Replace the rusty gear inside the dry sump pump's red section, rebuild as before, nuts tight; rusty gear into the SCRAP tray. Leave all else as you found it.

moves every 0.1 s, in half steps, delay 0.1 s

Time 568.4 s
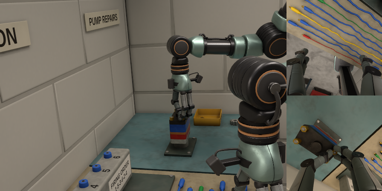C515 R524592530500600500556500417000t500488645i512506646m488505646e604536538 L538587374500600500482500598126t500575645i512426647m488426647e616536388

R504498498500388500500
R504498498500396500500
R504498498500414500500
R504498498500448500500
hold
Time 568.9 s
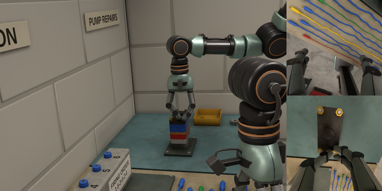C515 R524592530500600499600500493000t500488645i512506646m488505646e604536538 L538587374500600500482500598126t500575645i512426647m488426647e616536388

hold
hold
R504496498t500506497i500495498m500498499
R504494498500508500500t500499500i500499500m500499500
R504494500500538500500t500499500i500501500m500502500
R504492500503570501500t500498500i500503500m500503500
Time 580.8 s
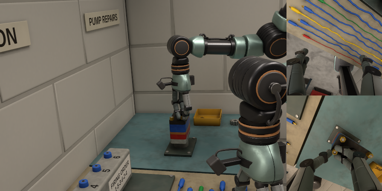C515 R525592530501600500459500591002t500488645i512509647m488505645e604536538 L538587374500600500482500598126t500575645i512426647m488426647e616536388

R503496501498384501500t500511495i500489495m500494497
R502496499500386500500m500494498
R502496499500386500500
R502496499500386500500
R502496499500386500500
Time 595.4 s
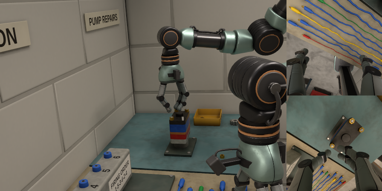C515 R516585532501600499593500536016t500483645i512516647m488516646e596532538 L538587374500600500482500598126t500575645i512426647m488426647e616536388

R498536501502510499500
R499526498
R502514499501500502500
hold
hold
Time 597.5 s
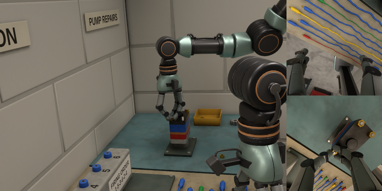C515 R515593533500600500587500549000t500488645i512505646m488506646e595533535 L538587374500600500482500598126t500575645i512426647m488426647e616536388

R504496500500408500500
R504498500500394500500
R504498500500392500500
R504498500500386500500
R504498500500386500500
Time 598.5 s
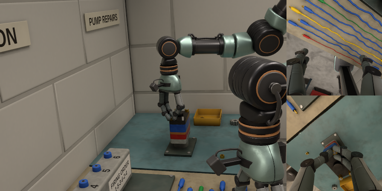C515 R515593533500600500425500566000t500489645i512504646m488506646e595533535 L538587374500600500482500598126t500575645i512426647m488426647e616536388

R503498503498386501500
R503498501500386500500
R503498501500388500500
R501498502500386500500
R501498502500386500500
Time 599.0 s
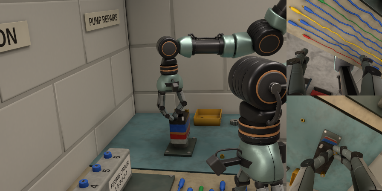C515 R515593533500600500405500469000t500489645i512504646m488506646e595533535 L538587374500600500482500598126t500575645i512426647m488426647e616536388

R501498502500386500500
R500498500500386500500
R502498499500390500500
R502498499500390500500
R502498499500388500500
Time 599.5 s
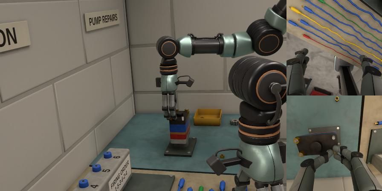C515 R515593533500600500480500402000t500489645i512504646m488506646e595533536 L538587374500600500482500598126t500575645i512426647m488426647e616536388

R502498499500388500500
R502498499500388500500
R502498499500386500500
R502498499500390500500
R502498499500400500500
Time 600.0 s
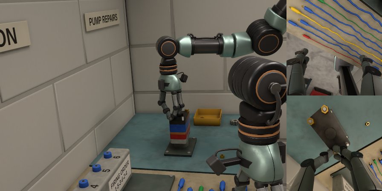C515 R515593533500600500575500434000t500489645i512504646m488506646e595533535 L538587374500600500482500598126t500575645i512426647m488426647e616536388

R504498498500416500500
R504498498500448500500
R504498498500482500500
hold
hold
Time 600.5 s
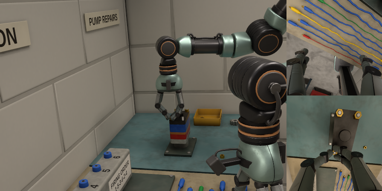C515 R515593533500600500599500489000t500489645i512504646m488506646e595533535 L538587374500600500482500598126t500575645i512426647m488426647e616536388

R504496500500502500500t500512495i500490496m500492497
R504494500500508500500t500504499i500497499m500497499
R503494501500538500500t500499500i500501500m500501500
R503492501501570502500t500498500i500502500m500502500
R503494501501594502500t500498499i500504499m500503499
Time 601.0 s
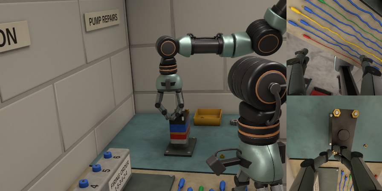C515 R515592533501600500597499477002t500487646i512505647m488507646e595533535 L538587374500600500482500598126t500575645i512426647m488426647e616536388

R502496499500608500500t500497499i500505500m500503499
R502496499500612500500t500495499i500511500m500507499
R502496499500616500500t500496500i500511500m500507500
R503498501500616500500t500500501i500506500m500505500
R504498500500614500500m500501501
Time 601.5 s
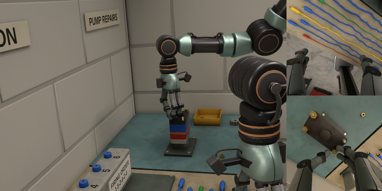C515 R515592533500600500536500407016t500481645i512515646m488515646e595532536 L538587374500600500482500598126t500575645i512426647m488426647e616536388

R504498498501614502500
R504498498501616502500i500499501
R504498498500614500500
R502498499500614500500i500499500
R502498499500614500500
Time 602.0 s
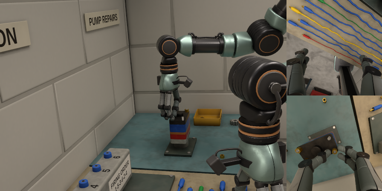C515 R515592533500600500435500424016t500483646i512516647m488516647e595533536 L538587374500600500482500598126t500575645i512426647m488426647e616536388

R504496498500612500500
R504496498500614500500
R502498499500614500500
R502498499500616500500
R501498497501614502500
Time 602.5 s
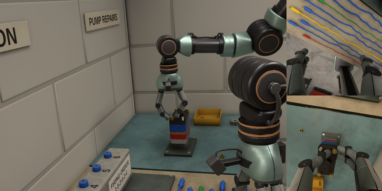C515 R515592533500600500402500519016t500483646i512516646m488516647e595533536 L538587374500600500482500598126t500575645i512426647m488426647e616536388

R501498497501614502500
R504498498500614500500
R502496499500612500500
R502496499500614500500
R502498499500614500500
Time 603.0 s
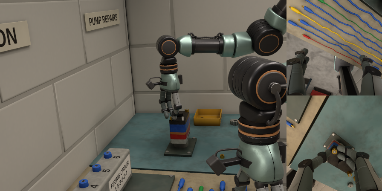C515 R515592533500600500469500595016t500483646i512516646m488516647e595533536 L538587374500600500482500598126t500575645i512426647m488426647e616536388

R503498501500610500500
R502498499501602502500
R502498499500586500500
R502502499500558500500
R502504499500528500500
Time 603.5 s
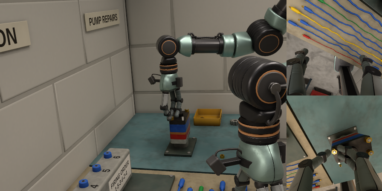C515 R515592533500600500561500579016t500483646i512516646m488516647e595533536 L538587374500600500482500598126t500575645i512426647m488426647e616536388

R502502499500512500500
hold
hold
Rt500505500i500496500m500496500
R502498499500496500500t500506500i500495500m500495500
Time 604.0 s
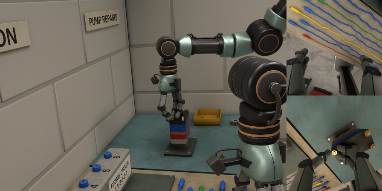C515 R515593533500600500571500570015t500483646i512515646m488516647e595533535 L538587374500600500482500598126t500575645i512426647m488426647e616536388

Rt500506500m500495500
R504498498500496500500t500501499i500495500m500495500
R504498500i500495500m500495500
R504498500500492500500i500495500m500495500
R503498501501462502500i500495500m500499500
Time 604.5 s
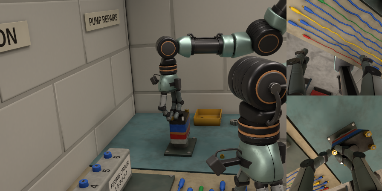C515 R515593533500600500569500573005t500486646i512509647m488509647e595533535 L538587374500600500482500598126t500575645i512426647m488426647e616536388

R502498499501430502500t500506498i500498499m500497499
R504498498500406500500t500511496i500495497m500495497
R504498498500390500500t500515494i500493496m500492496
R503498501500384500500
R503498501500384500500i500492496m500492496
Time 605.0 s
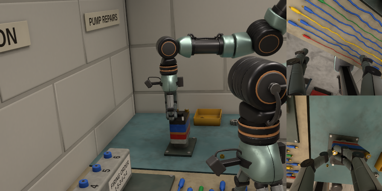C515 R515593532500600500498500600001t500489645i512506646m488506646e595533535 L538587374500600500482500598126t500575645i512426647m488426647e616536388

R503496503500388500500
R503498503500388500500m500492497
R503498503500382500500
R503498501500382500500
R501498502500384500500
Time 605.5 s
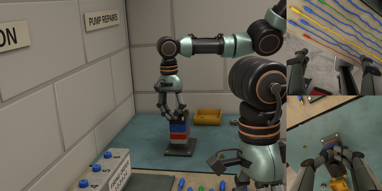C515 R515593533500600500411500546000t500489645i512506646m488506646e595533535 L538587374500600500482500598126t500575645i512426647m488426647e616536388

R501498502500386500500
R501498502500386500500
R501496502500384500500
R501496502498384501500
R500498500498384501500
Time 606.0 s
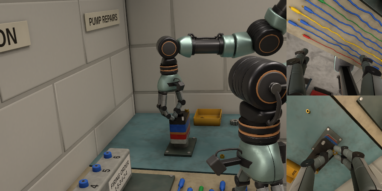C515 R515593533500600500417500445000t500489645i512506646m488506646e595533535 L538587374500600500482500598126t500575645i512426647m488426647e616536388

R500498500500384500500
R502496499500386500500
R502498499500384500500
R502498499500386500500
R501496497500386500500
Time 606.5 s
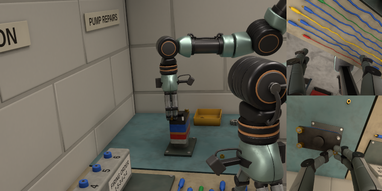C515 R515593533500600500520500402000t500489645i512506646m488506646e595533536 L538587374500600500482500598126t500575645i512426647m488426647e616536388

R502498499500386500500
R504498498500386500500
R504498498500384500500
R504498498500394500500
R504498498500414500500
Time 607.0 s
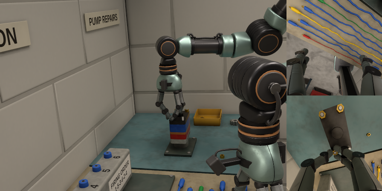C515 R515593533500600500591500458000t500489645i512506646m488506646e595533535 L538587374500600500482500598126t500575645i512426647m488426647e616536388

R504498498500448500500
R504498500500482500500
hold
hold
R504496500t500506497i500496498m500496498
R504494500500508500500t500499500i500499500m500499500
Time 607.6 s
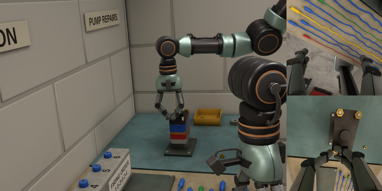C515 R515593533500600500599500489000t500489645i512506646m488506646e595532535 L538587374500600500482500598126t500575645i512426647m488426647e616536388

R504494500500538500500t500499500i500502500m500502500
R504492500501570502500t500498500i500503500m500503500
R503494501501596502500t500497500i500504500m500504500
R503496501500608500500t500496499i500507500m500507499
R502496499500610500500t500496500i500507501m500508500
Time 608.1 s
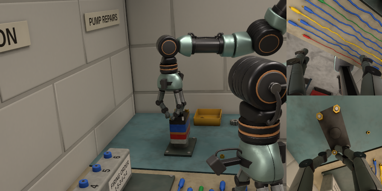C515 R515592533500600500578500438009t500484646i512510646m488511647e595533536 L538587374500600500482500598126t500575645i512426647m488426647e616536388

R502496499500616500500t500499500m500506500
R502498499500616500500m500502500
R504498498500614500500
R504498498500614500500m500499500
R504498498500612500500
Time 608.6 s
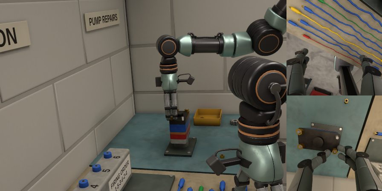C515 R515592533500600500483500401016t500483645i512516647m488516646e595533536 L538587374500600500482500598126t500575645i512426647m488426647e616536388

R502498499500614500500
R502496499500614500500
R504498498500612500500
R504498498500614500500
R504498498500614500500
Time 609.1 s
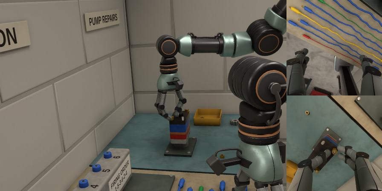C515 R515592533500600500406500467016t500483645i512516647m488516646e595533536 L538587374500600500482500598126t500575645i512426647m488426647e616536388

R502496499501614502500
R502496499501616502500
R502498499500614500500
R502498499500614500500
R502498499500614500500
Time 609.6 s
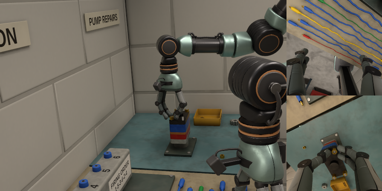C515 R515592533500600500425500566016t500483645i512516647m488516646e595533536 L538587374500600500482500598126t500575645i512426647m488426647e616536388

R502498499500614500500
R502498499500614500500
R502496499500616500500
R502496499500610500500
R502498499500602500500
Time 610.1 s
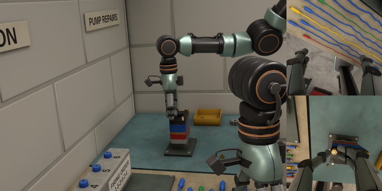C515 R515592533500600500522500598016t500483645i512516647m488516646e595533536 L538587374500600500482500598126t500575645i512426647m488426647e616536388

R502498499500586500500
R502502499500558500500
R502504499502530499500
R502502499502512499500
hold
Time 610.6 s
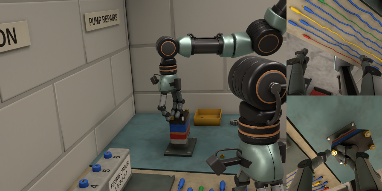C515 R515593533501600500570500571016t500483645i512516647m488516646e595533535 L538587374500600500482500598126t500575645i512426647m488426647e616536388

hold
hold
hold
R504498498
R506498498
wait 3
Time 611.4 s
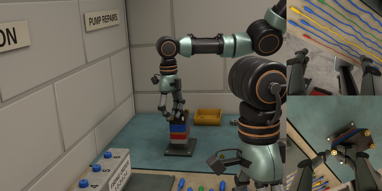C515 R515593533501600500571499571016t500483645i512516647m488516646e595533535 L538587374500600500482500598126t500575645i512426647m488426647e616536388

R502498499499494503500t500505500i500495500m500496500
R502498499499488503500
R502498499500490500500t500505500i500495500m500496500
R502498499500494500500t500499500i500495500m500496500
R503498501500496500500t500499500i500495500m500496500
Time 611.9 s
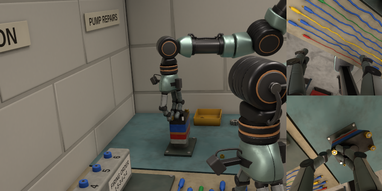C515 R515593532500600500566500575008t500486646i512511647m488511646e595533535 L538587374500600500482500598126t500575645i512426647m488426647e616536388

R503498501500490500500i500494500m500496500
R502498499500462500500i500495500m500495500
R504498498500432500500i500499499m500495500
R504500498500406500500t500504498i500497498m500499499
R504500498500394500500t500509497i500493497m500497498
